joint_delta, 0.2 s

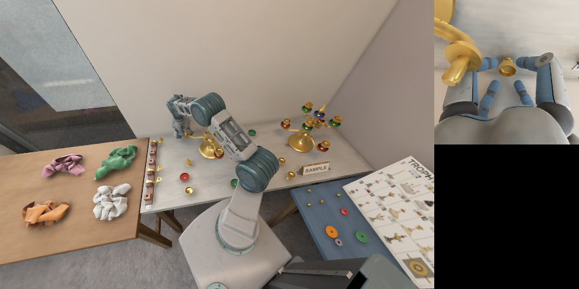R joints 56 -68 55 68 12 44 -24, 700 -69 836, 24 -10 -97, 86 48 16, 56, tips 0 -37 158, 39 0 157, 0 37 157, -37 0 157. Torso joints 581. Base. Head -33 51. Camera 4 122 1548, 53 -34 -77, -54 -84 0

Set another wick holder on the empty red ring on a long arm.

R507492521497496481506495t500502500i497500500m500498500r502500500 T501 B500500500 E500500
